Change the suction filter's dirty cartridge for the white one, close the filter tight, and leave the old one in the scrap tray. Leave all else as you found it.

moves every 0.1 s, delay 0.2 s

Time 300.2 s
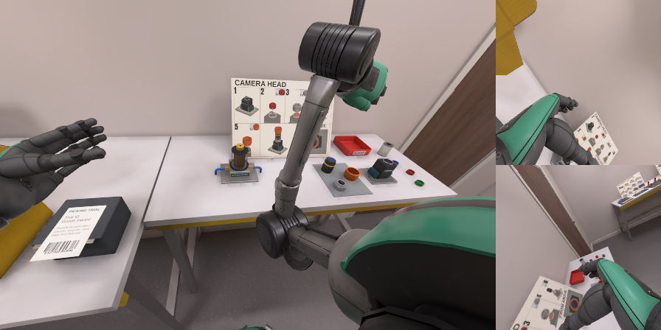C540 R554526354505539592599507491096t515488623i521606624m504606625r487607622l472604602e525591303 L440546314578485561560492420096t515512623i521394624m504394625r487393622l472396602e424607200 E469533

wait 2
Li501500500r500511501l500502501
Li502500500m501500500r500542494l502524507
Li502500500m502500500r502563467l506554496
Lr503550448l507560468
Ll505537455
Ll501510466
Ll500500486
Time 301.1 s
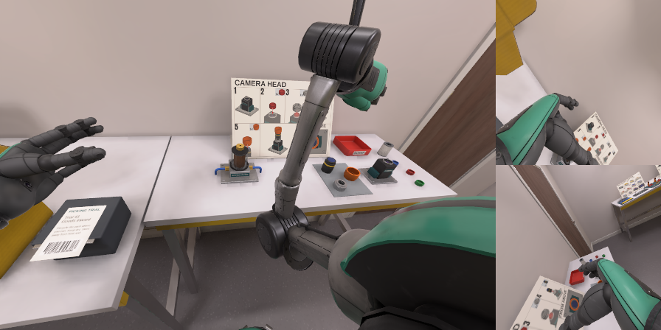C540 R554526354505539592599507491096t515488623i521606624m504606625r487607622l472604602e525591303 L440545314578485561560492421096t515512623i523394624m506394625r490460580l478459585e424607200 E469533

Lr500499495l500499494
hold
Ri501500500r500489501l500498501 Lr500500498
Ri502500500m501500500r500458494l502476507 Lr500500499
Ri502500500m502500500r502437467l506446496
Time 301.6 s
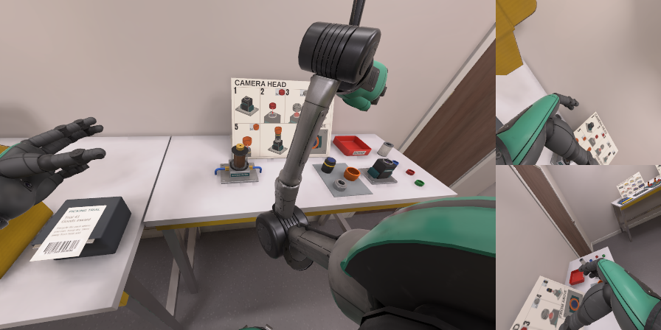C540 R554526354505539592599507491096t515488623i521606624m504606625r487606622l472604602e525591303 L440545314578485561560492420096t515512623i523394624m506394625r490460567l479461560e424607200 E469533

Rm502500500r503451448l507440468
Rl505463455
Rl501490466
Rl500500486
Rr500500495l500501494
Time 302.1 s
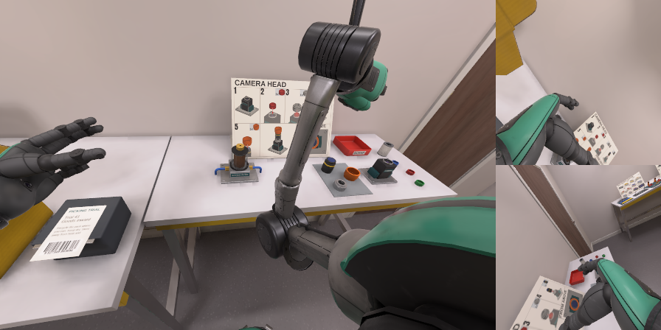C540 R554526354505539592599507491096t515488623i523606624m506606625r490540571l479538566e525591303 L440545314578485561560492420096t515512623i523394624m506394625r490460566l479461560e424607200 E469533

L501500500
L504499501500501502500
L510498503500503506500
L515498505499506510500
L520499506499508514500
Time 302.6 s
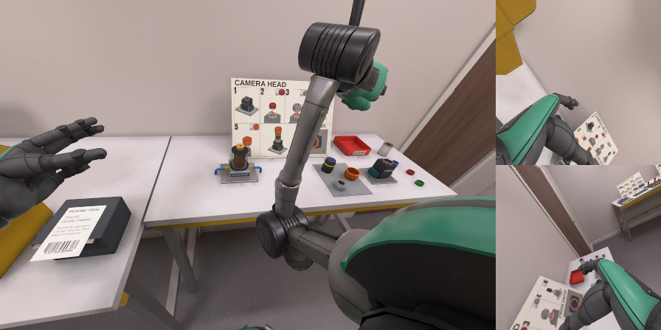C540 R554526354505539592599507491096t515488623i523606624m506606625r490540566l479539560e525591303 L442545314580488559559495419096t515512623i523394624m506394625r490460566l479461560e423606202 E469533

L524500506499509517500
L526503506499510521500e471481517
L526506506498511525500e466475518
L522510505497511528500e466470518
L516514503496511530500e466465517
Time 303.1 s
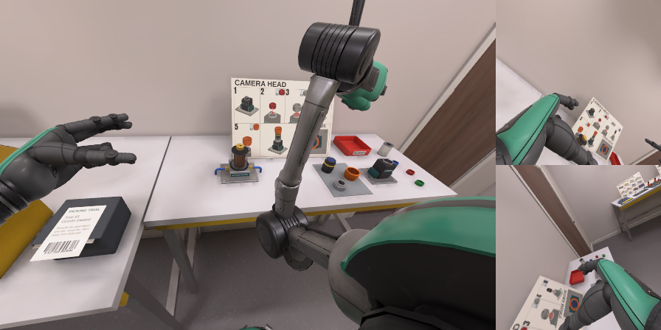C540 R554526354505539592599507491096t515488623i523606624m506606625r490540566l479539560e525591303 L453547317588514546545509411096t515512623i523394624m506394625r490460566l479461560e409598210 E469533

L508518502496511532500e466461514
L498520501495510533500e467458512
L487520500495508533500e470455508
L477519498494507533500e473454503
L468515496493506531500e476453499
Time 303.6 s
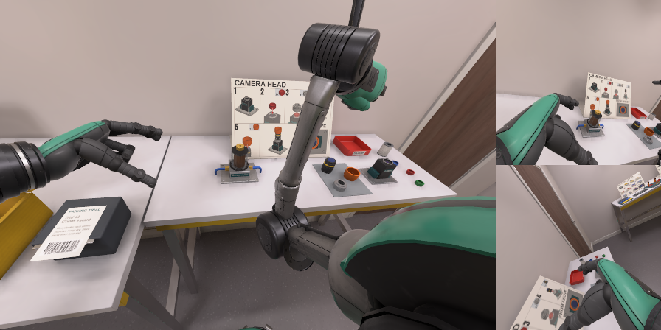C540 R554526354505539592599507491096t515488623i523606624m506606625r490540566l479539560e525591303 L457558317572564527518520404096t515512623i523394624m506394625r490460566l479461560e392577217 E469533

L460511494492504529500e479454495
L455507492492502527500e483458492
L453502491493501524500e487461489
L453499489493500521500e490466486
L457496488493500517500e493471487
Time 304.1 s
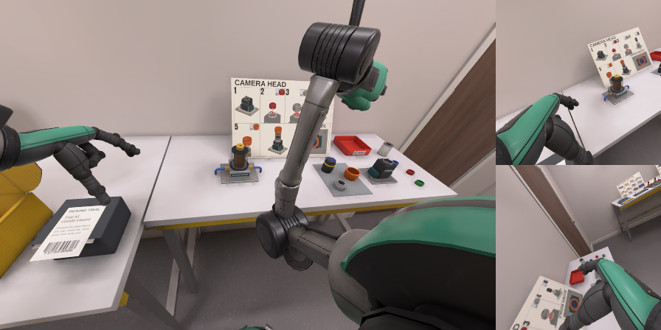C540 R554526354505539592599507491096t515488623i523606624m506606625r490540566l479539560e525591303 L436566314530595512501512401096t515512623i523394624m506394625r490460566l479461560e382554214 E469533

L462494488494499514500e495476488
L468493489495499511500e497481489
L475494490496499508500e498486490
L483496492497499506500e499490493
L491498496e499495496
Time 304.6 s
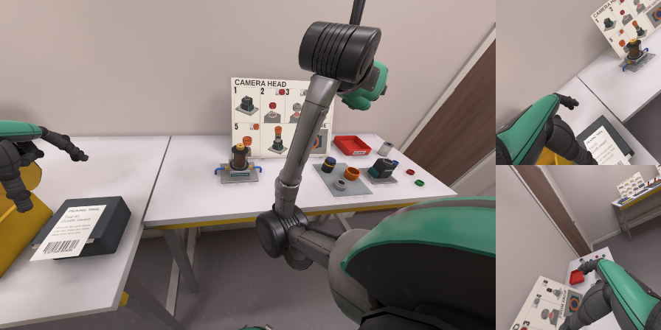C540 R554526354505539592599507491096t515488623i523606624m506606625r490540566l479539560e525591303 L414564308504600502500502400096t515512623i523394624m506394625r490460566l479461560e380542208 E469533

hold
L499500500
L500499500
hold
hold
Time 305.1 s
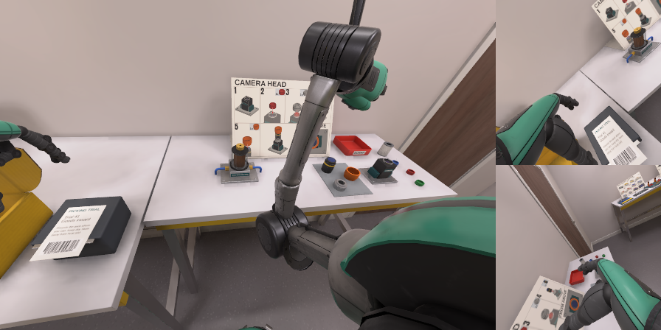C540 R554526354505539592599507491096t515488623i523606624m506606625r490540566l479539560e525591303 L410563306500600500501500400096t515512623i523394624m506394625r490460566l479461560e380541206 E469533

hold
R500499500
R501498500501501500500
R501497500502502500500
R502495500504503500500e508501502
R502492501506505499500e512501504
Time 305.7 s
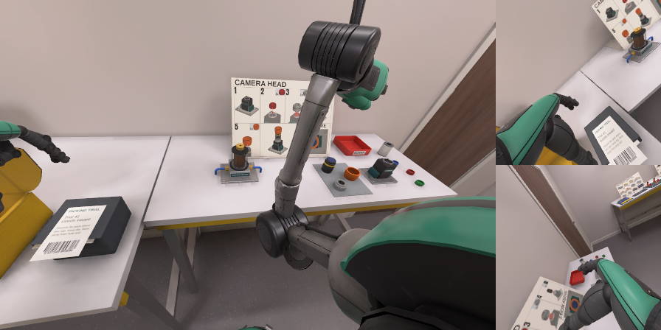C540 R554525354507538592599507490096t515488623i523606624m506606625r490540566l479539560e525591303 L410563306500600500501500400096t515512623i523394624m506394625r490460566l479461560e379541207 E469533

R503490501508506499500e513501505
R503488501509507499500e515501505
R503486501511508499500e518500506
R502484501514509498500e521500506
R501483501516509498500e523500506
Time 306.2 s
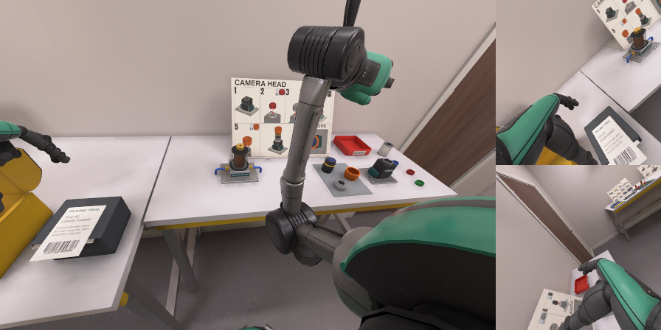C540 R556519354519523595598508479096t515488623i523606624m506606625r490540566l479539560e532591306 L410563306500600500501500400096t515512623i523394624m506394625r490460566l479461560e380541207 E469533

R500481500518509497500e526498507
R499480499520509496500e529497507
R498480499522508495500e531497506
R496480499524507494500e533494506
R493481498525506492500e535492505
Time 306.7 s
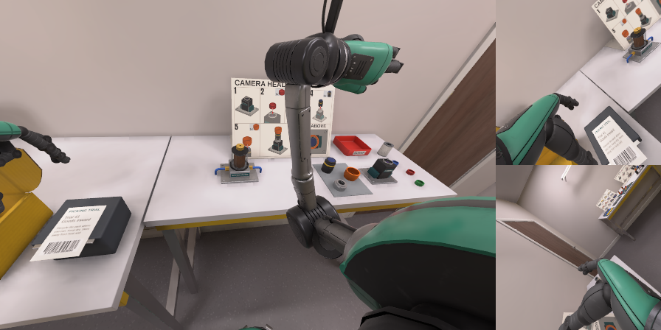C540 R556506354536484592593511465096t515488623i523606624m506606625r490540566l479539560e546589309 L410563306500600500501500400096t515512623i523394624m506394625r490460566l479461560e379541207 E469533

R490481498527504491500e537490504
R487482497529502489500e539487503
R485485497530499487500e540485501
R479487496531495483500e541483500
R466486491533490476500e541479499
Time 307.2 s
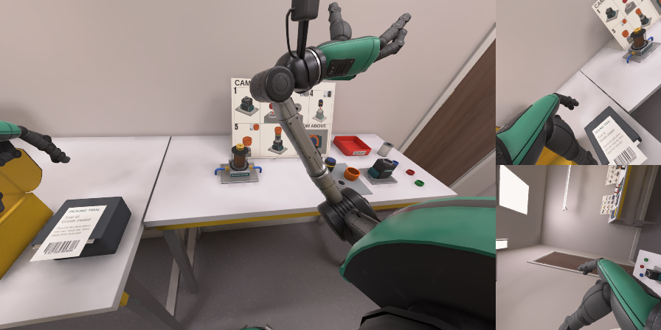C540 R549495352531434569594510467096t515488623i523606624m506606625r490540566l479539560e566584311 L410563306500600500501500400096t515512623i523394624m506394625r490460566l479461560e379541207 E469533

R440488479535483463500e540476497
R412497466533476451500e536475496
R398514458527472446500e528478496
R401528457519471448500e519483497
R412534461511471452500e511488499
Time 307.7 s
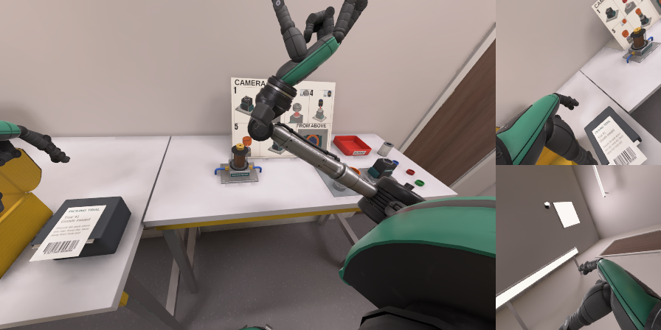C540 R506494335450416519585448495096t515488623i523606624m506606625r490540566l479539560e584572310 L410563306500600500501500400096t515512623i523394624m506394625r490460566l479461560e379541207 E469533

R424532466504471458500e503493502
R434527469499471462500e496496505
R440524471495473465500e492497507
R445525472492476466500e489497509
R451527473490479466500e489497509
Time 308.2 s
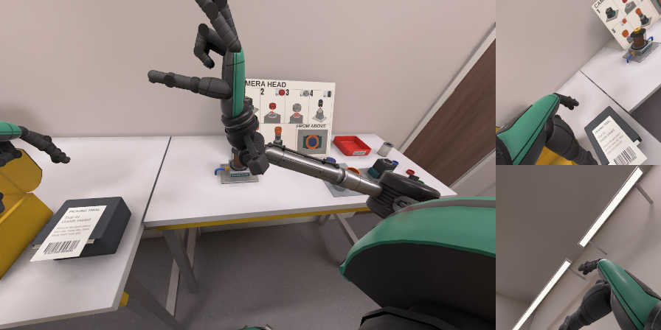C540 R469511319409464482532408522096t515488623i523606624m506606625r490540566l479539560e583570312 L410563306500600500501500400096t515512623i523394624m506394625r490460566l479461560e379541207 E469533

R456530475489483465500e488497508
R461532478488487465500e487497508
R466534481486491466500e487496508
R472536485486495467500e486496508
R477535488486499468500e486495508
